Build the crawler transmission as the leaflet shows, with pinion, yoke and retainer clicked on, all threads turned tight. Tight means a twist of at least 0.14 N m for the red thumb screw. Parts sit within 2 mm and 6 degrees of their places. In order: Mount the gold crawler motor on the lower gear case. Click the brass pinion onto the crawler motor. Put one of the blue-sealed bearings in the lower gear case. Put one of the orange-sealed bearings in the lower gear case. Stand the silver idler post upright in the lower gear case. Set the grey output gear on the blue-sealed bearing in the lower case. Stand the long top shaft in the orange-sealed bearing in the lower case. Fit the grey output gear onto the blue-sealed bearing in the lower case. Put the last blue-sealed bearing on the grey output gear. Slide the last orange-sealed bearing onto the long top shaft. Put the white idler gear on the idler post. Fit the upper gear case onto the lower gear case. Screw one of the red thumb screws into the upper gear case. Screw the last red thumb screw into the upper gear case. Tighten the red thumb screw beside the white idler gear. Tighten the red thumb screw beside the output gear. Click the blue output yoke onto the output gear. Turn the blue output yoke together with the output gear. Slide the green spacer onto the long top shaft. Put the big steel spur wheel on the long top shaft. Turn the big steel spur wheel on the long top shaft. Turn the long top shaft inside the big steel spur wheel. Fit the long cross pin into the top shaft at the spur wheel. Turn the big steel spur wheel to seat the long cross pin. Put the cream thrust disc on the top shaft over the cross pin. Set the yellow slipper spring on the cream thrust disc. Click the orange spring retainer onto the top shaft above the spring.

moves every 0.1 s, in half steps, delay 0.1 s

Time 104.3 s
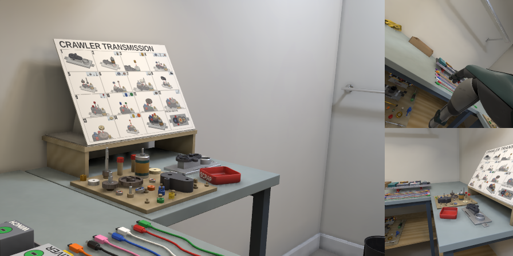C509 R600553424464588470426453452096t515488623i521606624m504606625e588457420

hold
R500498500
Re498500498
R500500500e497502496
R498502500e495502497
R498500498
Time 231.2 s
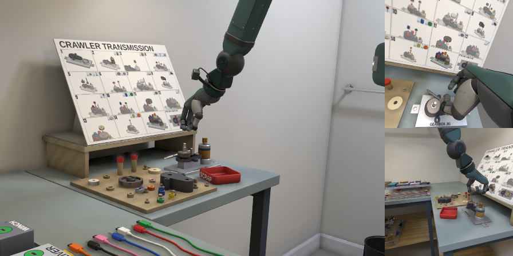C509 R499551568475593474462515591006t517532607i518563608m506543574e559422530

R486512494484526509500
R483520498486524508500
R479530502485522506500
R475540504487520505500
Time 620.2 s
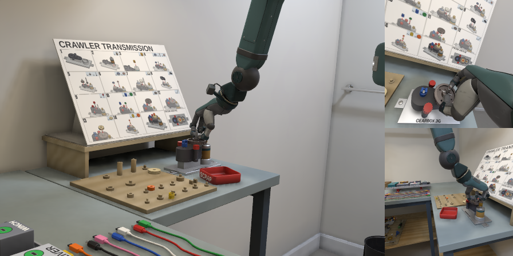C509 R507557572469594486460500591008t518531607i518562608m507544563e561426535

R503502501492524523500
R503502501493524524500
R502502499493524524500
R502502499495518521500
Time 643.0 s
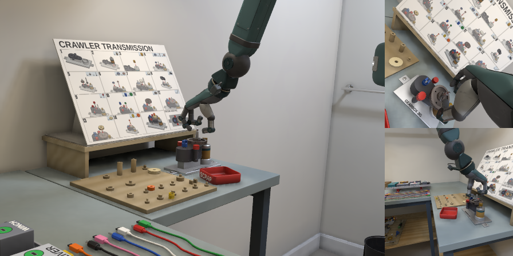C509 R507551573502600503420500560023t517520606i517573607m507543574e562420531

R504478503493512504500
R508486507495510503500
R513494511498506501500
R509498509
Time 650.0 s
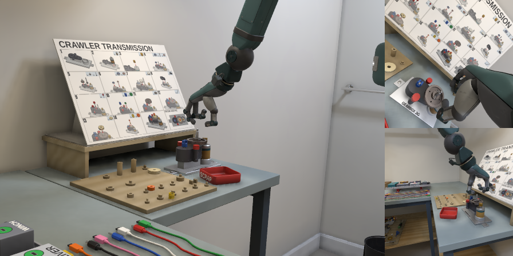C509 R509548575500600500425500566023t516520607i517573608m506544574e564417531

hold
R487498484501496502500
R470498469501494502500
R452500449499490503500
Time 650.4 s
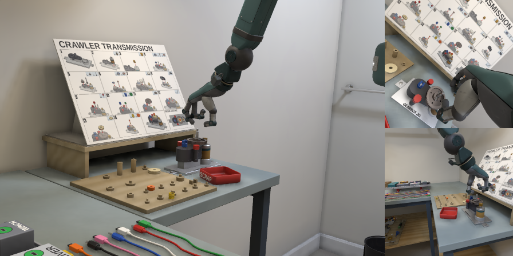C509 R506548572499600500423500564023t516520607i517573608m506544574e563417530

R441506436499486503500
R432512428499484503500
R430518424499484503500
R433534427497486504500
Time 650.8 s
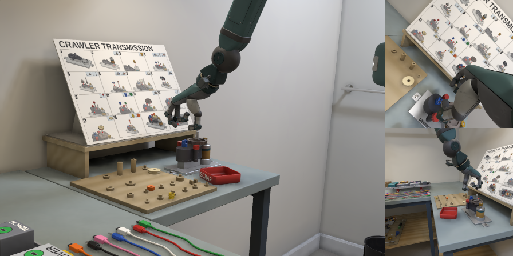C509 R493550558498600499417499556023t516520607i517573608m506544574e556420523

R439552433498488505500
R450566445500490504500
R461568457499492503500
R472558469499494503500
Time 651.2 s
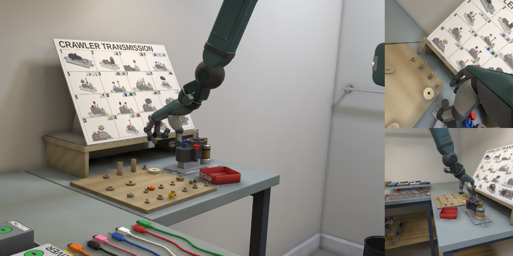C509 R483562547496600498413497549023t516520607i517573608m506544574e547432519

R482544480
R491528487500498500500
R494516492500498500500
R498508496
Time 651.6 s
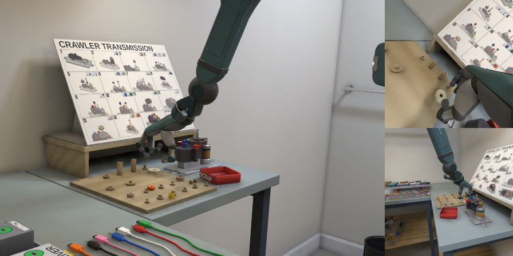C509 R480569544495600498412497547023t516520607i517573608m506544574e545438518

hold
R500500500
hold
hold
R500514500
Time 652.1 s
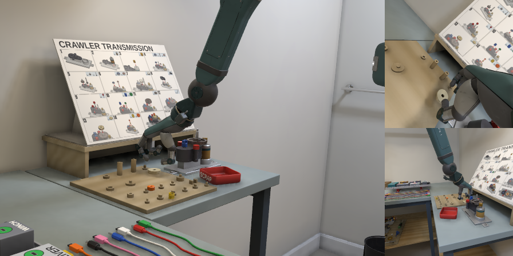C509 R480569544495600498412497547023t516520607i517573608m506544574e545439518

R500526500
R500530500
R500522500
R500512500
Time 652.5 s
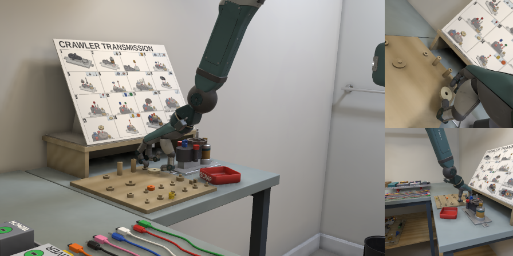C509 R480574544495600498412497547023t516520607i517573608m506544574e544443518

R500504500
hold
hold
Rt501505500i501495500
hold
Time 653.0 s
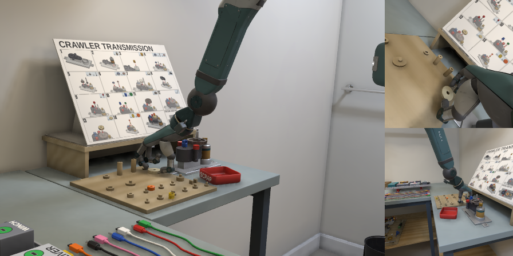C509 R480575544495600498412497547022t517521607i517572608m506544574e544444518

Ri500495500
Rt500503500i500495500
Rt499498500i500499500
Rt499500499i500498499m500500499
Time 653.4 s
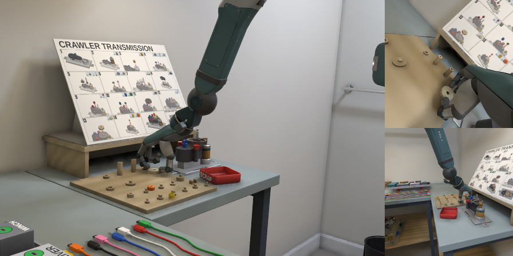C509 R479575544495600498412497547017t517524607i517568608m506544574e544444518

R500500500t500501499i501497499m500500497
R500490500t501503499i501496499
R500478500t501504499m500500497
R500472500t500504499i500495498m500500497
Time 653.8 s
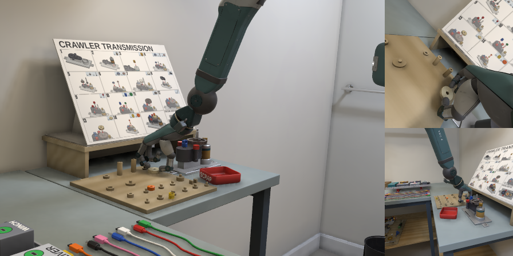C509 R480573544495600498412497547017t517524607i518568608m506544571e544442518

R500474500t500505499i501494498m500500497
Rt500506498i501493497m500500497
R500494500
Rm500500497
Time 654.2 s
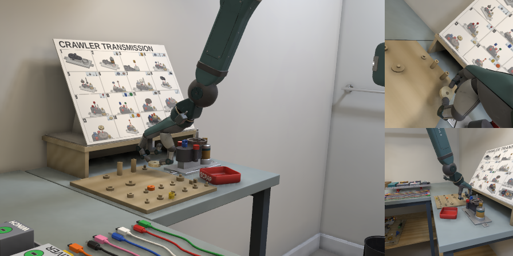C509 R480569544495600498412497547016t517524607i517568608m506544567e545439518

hold
R501498502m500500497
R505482504
R509462509500502500500
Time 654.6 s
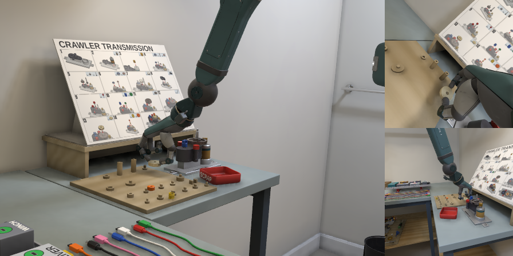C509 R480568544495600498412497547016t517524607i517568608m506544564e545438518

R514438513500504500500m500501499
R517420518500504500500
R522410524500506500500
R528410531500508500500
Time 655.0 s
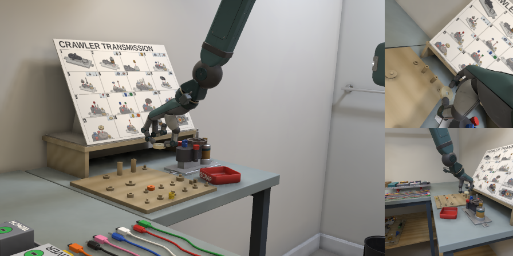C509 R483553548495600499413496550017t517524607i517568608m506545563e550424518

R539422543499510498500
R553440556499514498500
R563468566500518500500
R566492571500518500500
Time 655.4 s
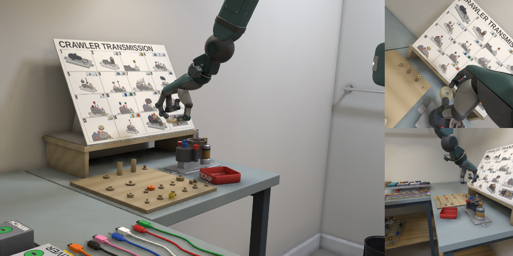C509 R493540558494600499419496558017t517524607i517568608m506545563e559413521

R564514568499518498500
R555524561500516500500
R543526547500512500500
R531522533502508499500
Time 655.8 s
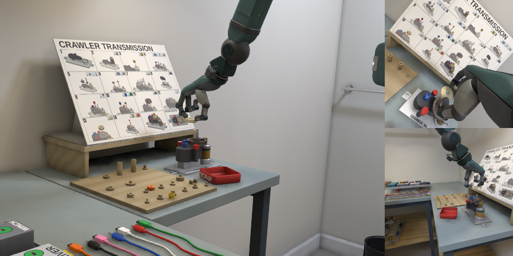C509 R504544570495600499426497567017t517524607i517568608m506545563e563415528

R520516521
R511510512500502500500
R506506508500502500500
hold
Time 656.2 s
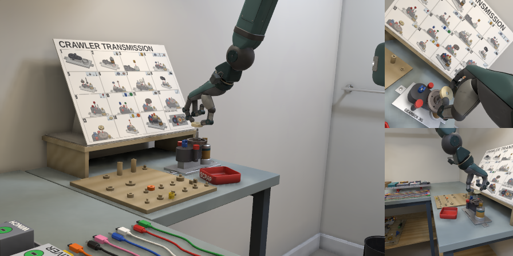C509 R507546573495600499427496569017t517524607i517568608m506545563e563416530

hold
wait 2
R500504500
R500510500
R500512500
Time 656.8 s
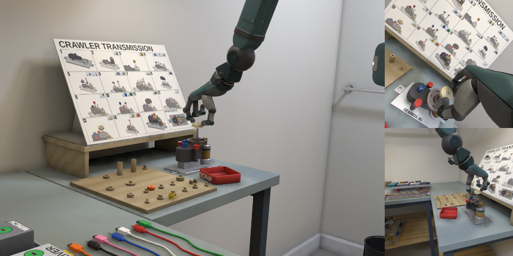C509 R507547573495600500427496569017t517524607i517568608m506545563e563417531

R500510500
R500506500
hold
hold
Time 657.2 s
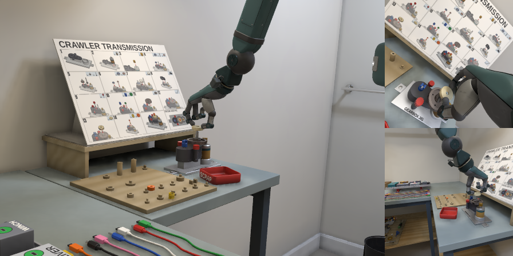C509 R507549573495600500427496569017t517524607i517568608m506545563e563418531

R500514500
R500526500
R502532499
R502528499
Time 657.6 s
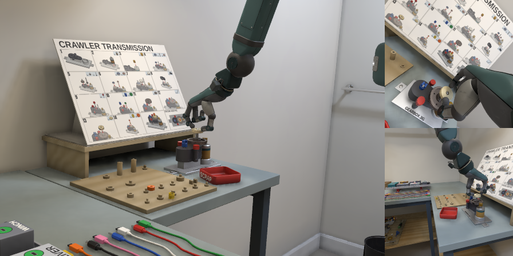C509 R507552573495600500427496569017t517524607i517568608m506545563e561422532

R501520502
R501512502
R500506500
hold
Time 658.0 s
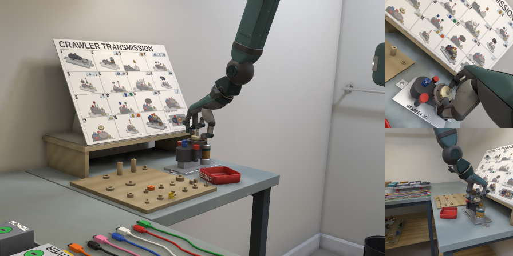C509 R508556573495600500427496569017t517524607i517568608m506545563e561424533

hold
hold
Rt500503499i501496499
Rt500500501i500499500
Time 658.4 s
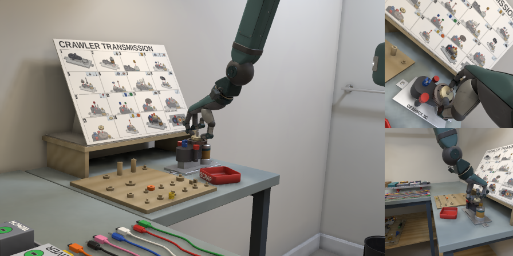C509 R507556573495600500427496569017t517524607i517568608m506545563e561424533

Rt500498500i500502500
Rt499495501i499505500
Rt499495500
Rt500498499m500499505
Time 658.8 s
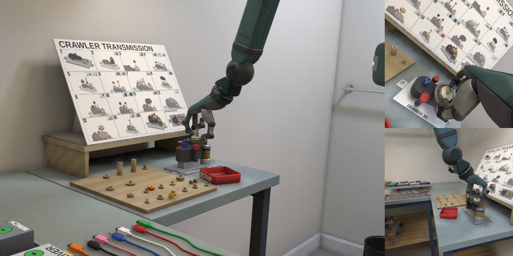C509 R507556573495600500427496569023t516520608i517572608m506545563e561424533

Rm500498507
Rt500501499m500498508
R500490500m500500506
R500474500m500501504
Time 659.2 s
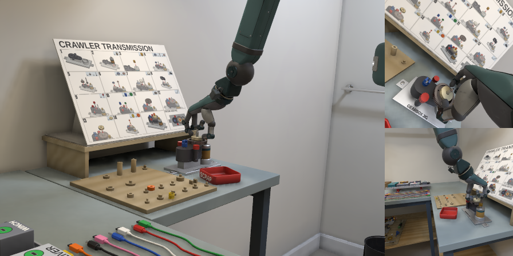C509 R507556573495600500427496569022t517520607i516573608m506543572e561424533

R499464485500496500500
R494464460502492499500
R488472431501486497500m500500501
R483486409501480497500
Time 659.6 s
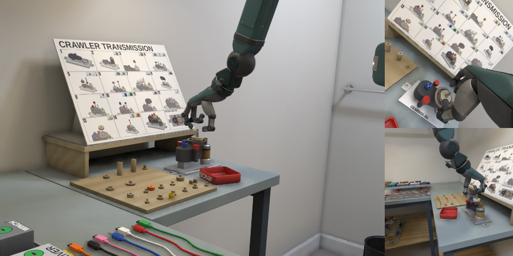C509 R506549565495600500424496565023t517520606i516573608m506544574e561417528

R481498397502476499500
R482502394502476499500
R482504394502476499500
R479506393502474499500
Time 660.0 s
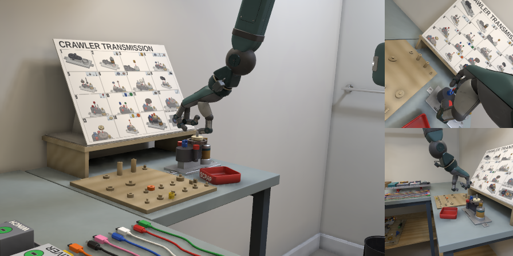C509 R503549545496600501414496551023t517520606i516573608m506544574e557414519

R478508391502474499500
R480508391502474499500
R481510392502474499500
R482516394502472499500
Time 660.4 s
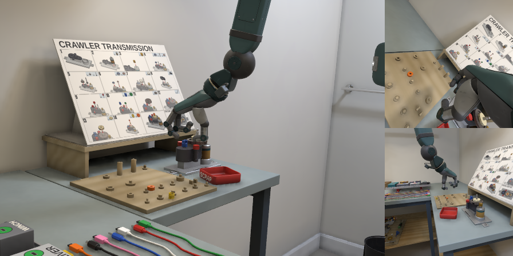C509 R499550523497600502406496534023t517520606i516573608m506544574e552414508

R483528396502474499500
R483540400502474499500
R485550408502476499500
R486554419502480499500
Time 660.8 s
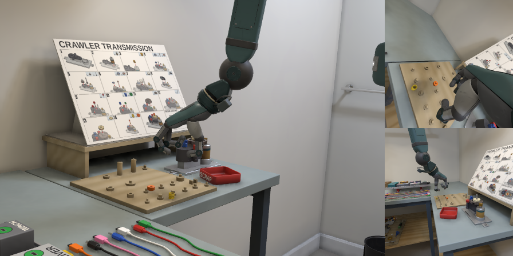C509 R495558504497600504401497516023t517520606i516573608m506544574e545420497

R488550436500484500500
R492540452500488500500
R495528466500492500500
R497516477
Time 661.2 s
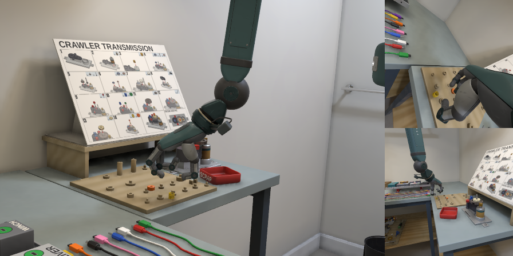C509 R494567494497600504400497506023t517520606i516573608m506544574e541428492

R498508488500498500500
hold
hold
hold
hold
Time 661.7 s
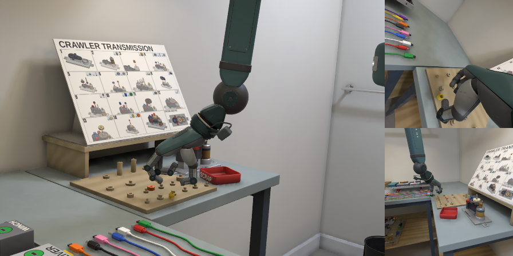C509 R493568492497600504400497505023t517520606i516573608m506544574e540429491

hold
R500504500t501505500i501494500
R500508500
R500510500i501495500
R500510500t500503500i500495500
R500510500
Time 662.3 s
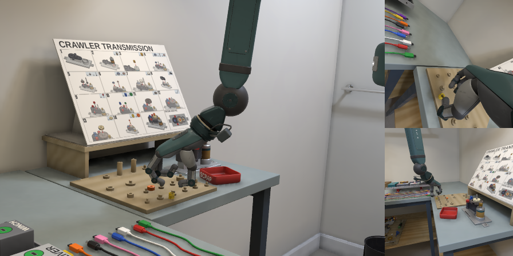C509 R493569492497600504400497505015t517525606i518567608m506544574e539431491

R500508500t500502500
R500508500t500503500
R503510501t500503500
R503510501t500500499i500498499
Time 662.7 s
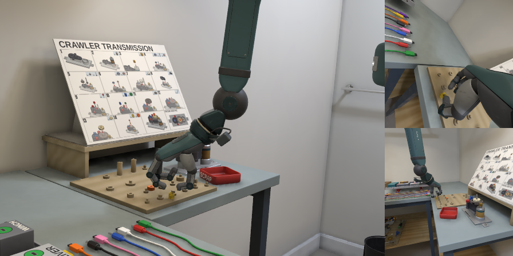C509 R493571492497600504400497505010t517528607i518564608m506544574e539433491

R500510500t500501500i500500499
R500508500
R500508500i500501500
R500506500501500502500
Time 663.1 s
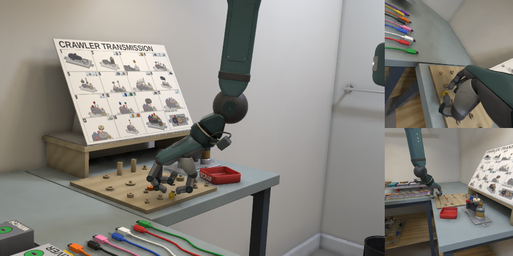C509 R493573492497600504400497505009t517530607i518563607m506544574e538435491

hold
R500500500
hold
Rt500505500i500495501
Ri500495500
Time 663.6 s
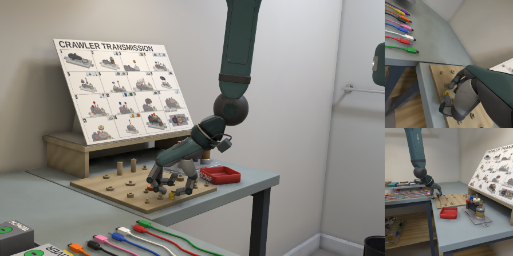C509 R493574492497600504400496505007t517531607i518563608m506544574e538435491

Ri501495500
Ri501494500
Rt500498499i500498499
Rt501501498i500497498m500500498
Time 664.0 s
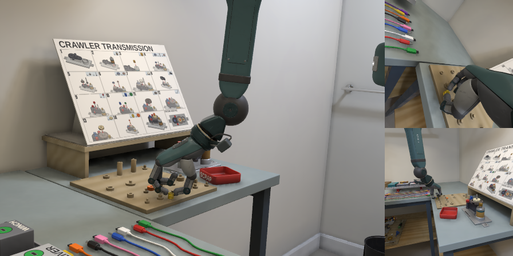C509 R493574492497600504400496505003t517533607i518558609m506544574e538435491

R500500500m500500497
R500490500t501504499i501497499m500500497
R500478500i501496499m500500497
R500472500t500504498m500500497
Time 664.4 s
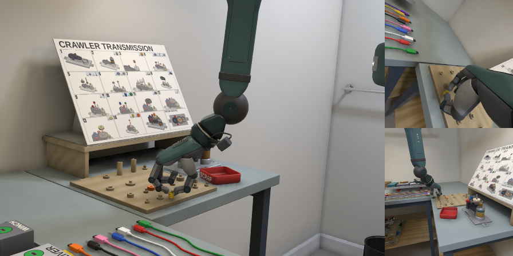C509 R493572492497600504400496505002t518533606i519558608m506544571e539433491

R500474500t500503499i500497499m500500497
R500484500m500500497
hold
hold
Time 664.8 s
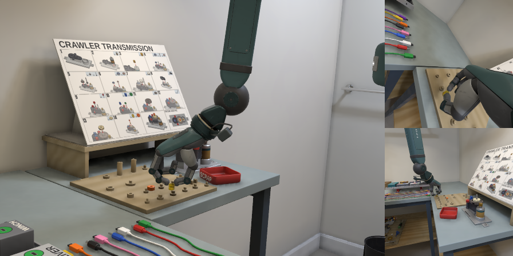C509 R493568492497600504400496505002t518533607i518558608m507544567e540430491

hold
R501482511500502500500
R503464523500506500500
R505450531500508500500
R507444535500508500500
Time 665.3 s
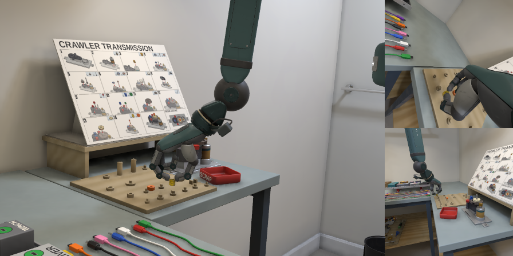C509 R494563495497600504400496508002t518533607i518558608m507544567e542424493

R505442536500508500500
R506442537500508500500
R506444540500508500500
R508448544501510497500
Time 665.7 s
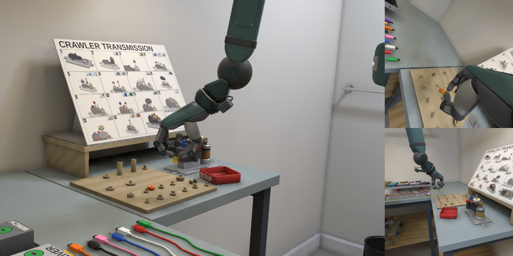C509 R495551502496600504401496514002t518533607i518558608m507544567e549414496

R509454550499510498500
R508460557500512500500
R508468562500514500500
R510476565500514500500
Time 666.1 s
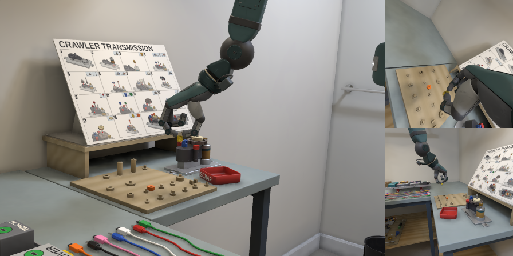C509 R497542512497600504402497522002t518533607i518558608m507544567e555407501

R511482567500514500500
R512488569500514500500
R513492570500514500500
R513496570500514500500
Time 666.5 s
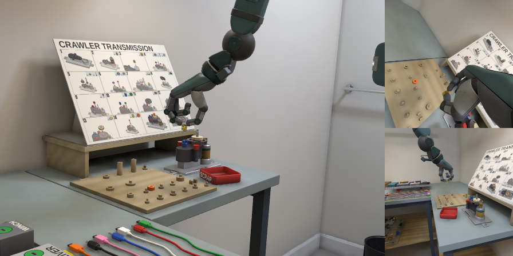C509 R499539526498600505405497532002t518533607i518558608m507544567e558405507

R513498570500514500500
R513500570500514500500
R513500570500514500500
R511502571500514500500
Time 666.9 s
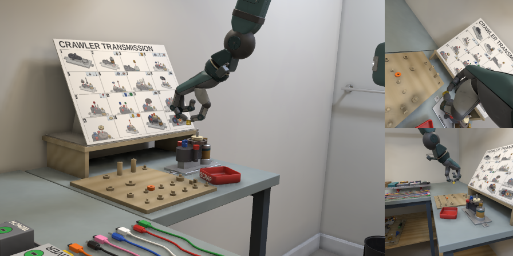C509 R501539539499600505409497541002t518533607i518558608m507544567e561406514

R513504570500514500500
R513508570500514500500
R512510569500512500500
R512512569500512500500
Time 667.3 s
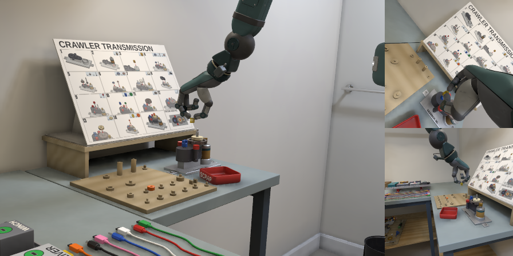C509 R504540553499600505414497550002t518533607i518558608m507544567e562409520

R514516568501512502500
R513518566501512502500
R511518558500510500500
R509516547500508500500
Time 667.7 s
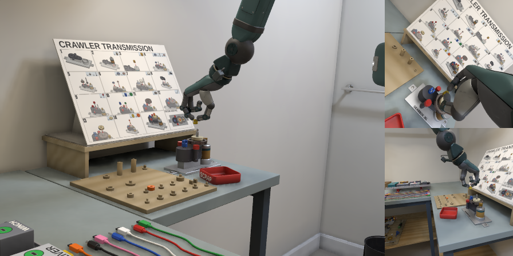C509 R506543567499600505418497558002t518533607i518558608m507544567e563413527

R506512533
R505506522502504499500
hold
R502500504
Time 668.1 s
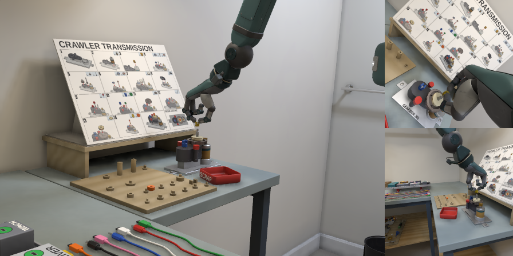C509 R507545573500600505420497560002t518533607i518558608m507544567e564415530

hold
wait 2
R500506500500500500500
R500512500
R500512500
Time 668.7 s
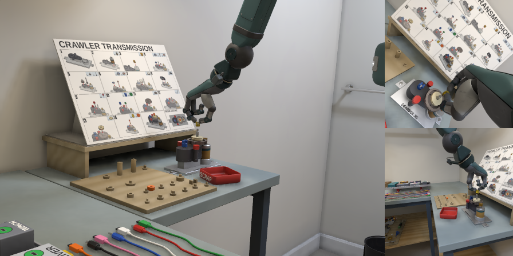C509 R507546573500600505420497560002t518533607i518558608m507544567e563416530

R500510500
hold
hold
R500500500
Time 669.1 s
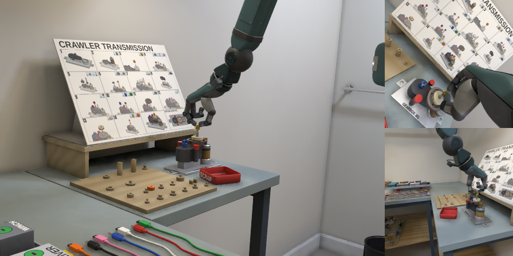C509 R507548573500600505420497560002t518533607i518558608m507544567e563417530

hold
R500502500
R500514500
R500526500
R501526502
R501518502
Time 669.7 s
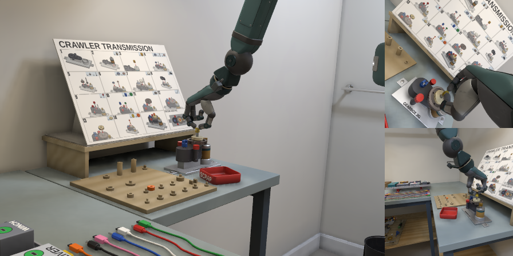C509 R507551573500600505420497560002t518533607i518558608m507544567e561421532

hold
hold
Ri501496498
R500502500t500502499i501497498
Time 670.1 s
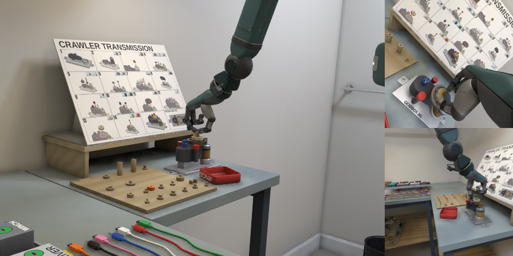C509 R507553573500600505420497561002t518533607i518557608m507544567e561421532

hold
Rt500501500i500499500
Rt500499500i499501500
Rt500496501i499503500
